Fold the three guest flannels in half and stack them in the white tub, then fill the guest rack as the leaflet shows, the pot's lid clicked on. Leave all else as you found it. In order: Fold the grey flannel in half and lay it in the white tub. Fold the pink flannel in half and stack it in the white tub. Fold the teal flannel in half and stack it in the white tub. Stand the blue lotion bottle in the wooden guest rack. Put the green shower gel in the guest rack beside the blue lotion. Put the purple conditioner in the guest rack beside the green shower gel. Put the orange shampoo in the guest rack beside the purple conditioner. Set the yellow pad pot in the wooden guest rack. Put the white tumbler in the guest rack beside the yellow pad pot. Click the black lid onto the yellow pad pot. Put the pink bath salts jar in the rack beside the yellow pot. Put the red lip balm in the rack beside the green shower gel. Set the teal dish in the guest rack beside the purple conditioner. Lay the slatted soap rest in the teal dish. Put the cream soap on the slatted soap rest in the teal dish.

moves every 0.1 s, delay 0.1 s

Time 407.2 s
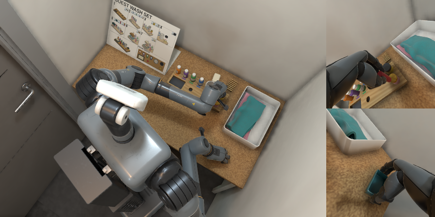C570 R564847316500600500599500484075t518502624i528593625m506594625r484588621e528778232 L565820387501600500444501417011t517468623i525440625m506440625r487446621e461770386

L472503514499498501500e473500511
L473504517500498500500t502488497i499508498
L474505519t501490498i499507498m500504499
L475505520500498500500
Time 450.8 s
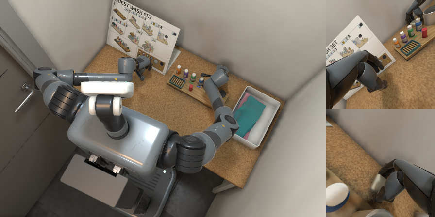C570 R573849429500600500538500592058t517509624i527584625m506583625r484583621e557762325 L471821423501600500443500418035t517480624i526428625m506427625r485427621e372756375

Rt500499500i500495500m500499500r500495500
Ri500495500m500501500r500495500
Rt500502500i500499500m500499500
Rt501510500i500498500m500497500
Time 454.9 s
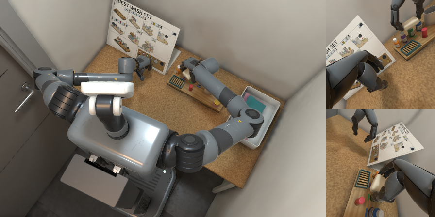C570 R527820419500600500433500574053t517511623i527580625m506581625r485574621e574740326 L471821423501600500443500418035t517480624i526428625m506427625r485427621e372756375

R479503498500486500500e492498513
R481506498500487500500
R485510499500489500500
R489517501500492500500
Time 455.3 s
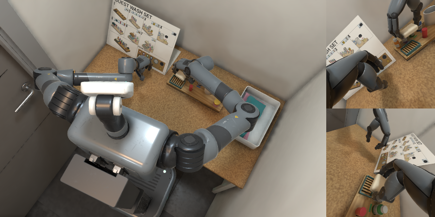C570 R518822418500600500419500559053t517511623i527580625m506581625r485574621e570740331 L471821423501600500443500417035t517480624i526428625m506427625r485427621e372756375

R494523502500494500500
R498525503500496500500
R500523504500498500500
R500518502500499500500
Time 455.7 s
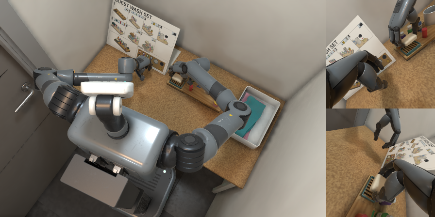C570 R516831419500600500415500553053t517511623i527580625m506581625r485574621e565745333 L471821423501600500443500418035t517480624i526428625m506427625r485427621e372756375

R500512501
hold
R500501500
hold
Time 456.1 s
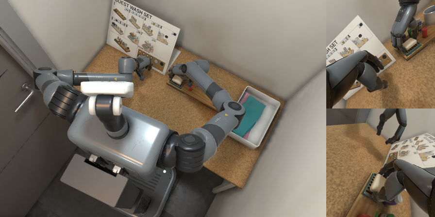C570 R516837420500600500414500552053t517511623i527580625m506581625r485574621e562748334 L471821423501600500443500418035t517480624i526428625m506427625r485427621e372756375

R500500500
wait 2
R500501500
R500502499
R501502499500499500500
R501503500
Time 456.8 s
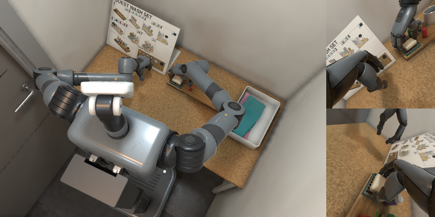C570 R516837420500600500414500552053t517511623i527580625m506581625r485574621e561749334 L471821423501600500443500418035t517480624i526428625m506427625r485427621e372756375

R500503500
R500503500
R500503500
R500503500
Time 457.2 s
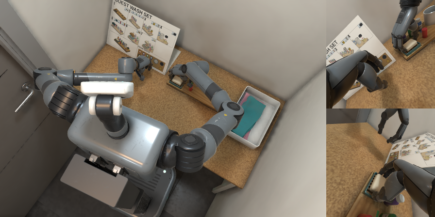C570 R516839420500600500414500551053t517511623i527580625m506581625r485574621e560750335 L471821423501600500443500418035t517480624i526428625m506427625r485427621e372756375

R500503500
R500503500
R500503500
R500500500
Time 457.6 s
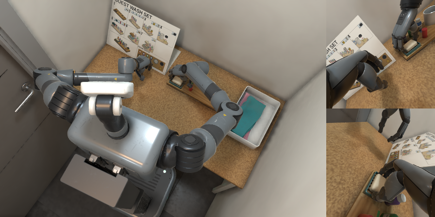C570 R516840420500600500414500551053t517511623i527580625m506580625r485574621e560750335 L471821423501600500443500418035t517480624i526428625m506427625r485427621e372756375

hold
R500500500t502515499
hold
hold
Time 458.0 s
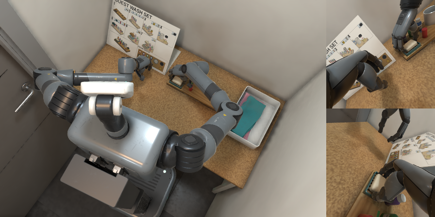C570 R516840420500600500414500551053t517511623i527580625m506580625r485574621e560750335 L471821423501600500443500418035t517480624i526428625m506427625r485427621e372756375

hold
Rt501508500i500495500m500496500
Rt500501500i500499500m500499500
Rt500499500i500501500m500501500r500501500
Rt500499500i500502500m500502500r500502500
Rt500499500i500503500m500503500r500503500
Rt500498500i500503500m500504500r500504500
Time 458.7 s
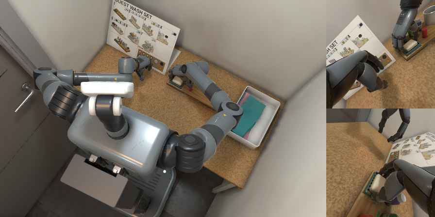C570 R516840420500600500414500551057t517508624i527582625m506582625r485576621e560750335 L471821423501600500443500418035t517480624i526428625m506427625r485427621e372756375

Rt500493500i501509500m500510500r499512500
Rt500493500i501511500m500511500r499513500
Rt500496500i501511499m500510499
Rt501500500i501510499m500509500
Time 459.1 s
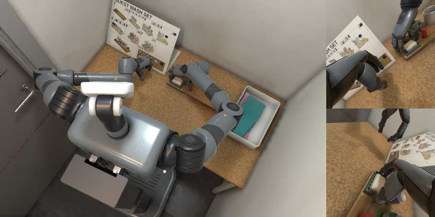C570 R517839420500600500414500551069t516502624i527586625m506589624r484588621e560750334 L471821423500600500443500418035t517480624i526428625m506427625r485427621e372756375

Rt500501500i501510499m500507500
Rt500501500r500501500
R496501501i501510499
hold
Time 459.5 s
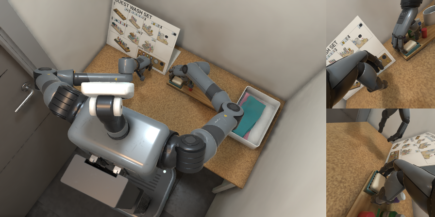C570 R517839419500600500414500551070t517503624i527588625m506591624r484590621e560750334 L471821423500600500443500418035t517480624i526428625m506427625r485427621e372756375

L499500501
Ri501510499
R496500501i501511499
R498500500
R500499499i501510498m500503501
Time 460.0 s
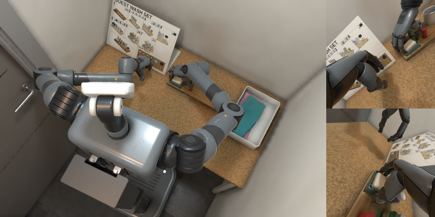C570 R517839419500600500414500551072t517503624i528591625m506593624r484590621e561750334 L471821423500600500443500418035t517480624i526428625m506427625r485427621e372756375

R501497499m500499500
R500495499i500503499m500498500
R501494499i499494501m500497500
R501494499i499492501m500497500 L501500499
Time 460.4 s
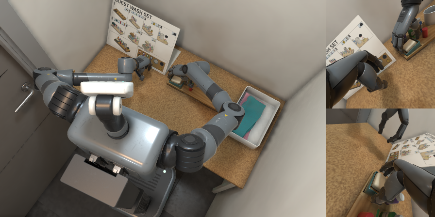C570 R517838419500600500414500551075t517503624i528596624m506593625r484590621e562749334 L471821423501600500444500417035t517480624i526428625m506427625r485427621e372756374

R501494499m500497500
R500493500 L501500500
R500493500
R500494500 L500500500
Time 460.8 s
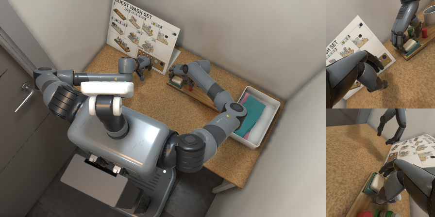C570 R517835419500600500414500551071t517503624i528591624m506590625r484590621e563748333 L471821423501600500444500417035t517480624i526428625m506427625r485427621e372756375

R500495499
R499495500 L499500500
R499496500
R499497500
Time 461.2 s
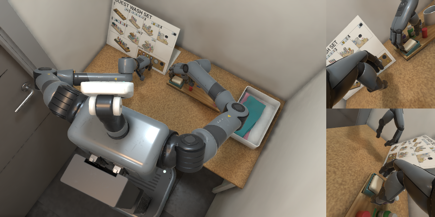C570 R517833419500600500414500551071t517503624i528590624m506590625r484590621e564747333 L471821423501600500443500418035t517480624i526428625m506427625r485427621e372756375

R500498500
hold
hold
R500500499
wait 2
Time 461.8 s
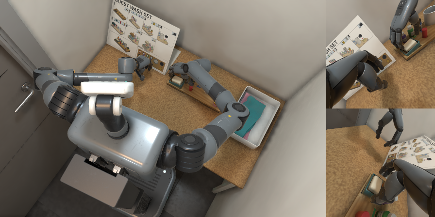C570 R517832419500600500414500551071t517503624i528590624m506590625r484590621e565747333 L471821423501600500443500418035t517480624i526428625m506427625r485427621e372756375

R499501501t500495500i500504500m500505500r500505500
R498502502t500490500i501507501m500510500r499510500
R497502502t500489500i501508501m500511500r499511500
R496503502
